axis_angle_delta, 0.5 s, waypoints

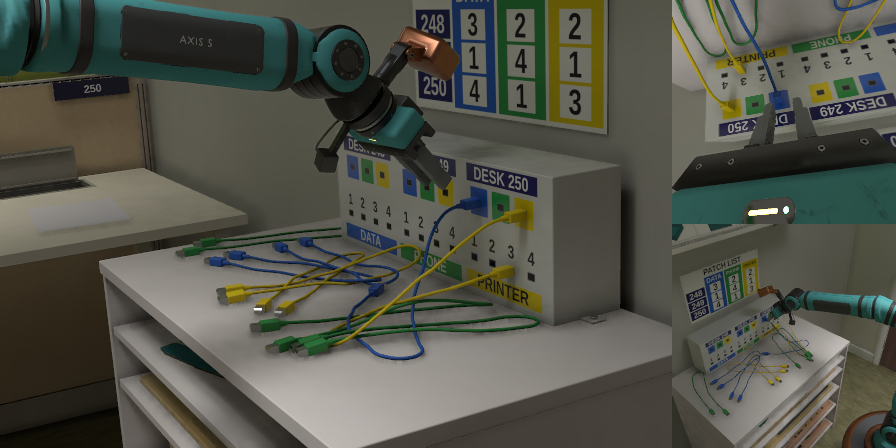R 801 -117 177, 67 -15 -73, 22 98 0, 25. Camera -194 -963 436, 67 70 -24, 71 -70 -6

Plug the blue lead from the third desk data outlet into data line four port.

position: -3.8 8.5 -10.2; rotation: 0.02 -0.23 0.97 35.2
